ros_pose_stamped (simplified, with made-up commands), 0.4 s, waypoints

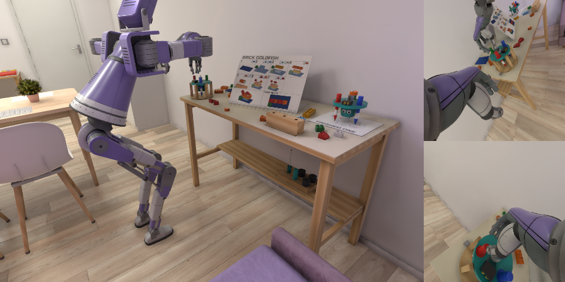R 536 173 925, 0 0 -100, 96 29 0, 24, tips 15 26 124, 24 66 125, 6 66 125, -10 42 59. L 392 383 924, 1 0 -100, -75 66 0, 39, tips 15 -20 124, 24 -74 125, 7 -74 125, -10 -40 66. Base. Camera -316 -1212 1168, 51 75 -43, 81 -59 -6
right_pose: {position: {x: 0.5360, y: 0.1732, z: 0.9248}, orientation: {x: -0.596, y: -0.803, z: 0.000, w: 0.003}}
right_gripper: {position: 0.0245}
right_thumb: {thumb_x: 0.0153, thumb_y: 0.0262, thumb_z: 0.1243}
right_index: {index_x: 0.0243, index_y: 0.0659, index_z: 0.1254}
right_middle: {middle_x: 0.0061, middle_y: 0.0655, middle_z: 0.1252}
right_ring: {ring_x: -0.0099, ring_y: 0.0419, ring_z: 0.0590}
left_pose: {position: {x: 0.3920, y: 0.3834, z: 0.9238}, orientation: {x: -0.410, y: 0.912, z: 0.000, w: 0.003}}
left_gripper: {position: 0.0392}
left_thumb: {thumb_x: 0.0146, thumb_y: -0.0198, thumb_z: 0.1241}
left_index: {index_x: 0.0241, index_y: -0.0742, index_z: 0.1254}
left_middle: {middle_x: 0.0068, middle_y: -0.0738, middle_z: 0.1252}
left_ring: {ring_x: -0.0099, ring_y: -0.0400, ring_z: 0.0658}
base: {forward: 0.0000, left: 0.0000, turn_left: 0.000}

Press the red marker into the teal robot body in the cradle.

right_pose: {position: {x: 0.5445, y: 0.1767, z: 0.9131}, orientation: {x: -0.600, y: -0.800, z: -0.002, w: 0.001}}
right_gripper: {position: 0.0243}
right_thumb: {thumb_x: 0.0154, thumb_y: 0.0265, thumb_z: 0.1243}
right_index: {index_x: 0.0233, index_y: 0.0666, index_z: 0.1255}
right_middle: {middle_x: 0.0061, middle_y: 0.0662, middle_z: 0.1252}
right_ring: {ring_x: -0.0099, ring_y: 0.0402, ring_z: 0.0656}
left_pose: {position: {x: 0.3918, y: 0.3831, z: 0.9240}, orientation: {x: -0.410, y: 0.912, z: 0.000, w: 0.003}}
left_gripper: {position: 0.0393}
left_thumb: {thumb_x: 0.0146, thumb_y: -0.0191, thumb_z: 0.1241}
left_index: {index_x: 0.0241, index_y: -0.0743, index_z: 0.1254}
left_middle: {middle_x: 0.0068, middle_y: -0.0738, middle_z: 0.1251}
left_ring: {ring_x: -0.0099, ring_y: -0.0401, ring_z: 0.0657}
base: {forward: -0.0001, left: 0.0001, turn_left: 0.000}
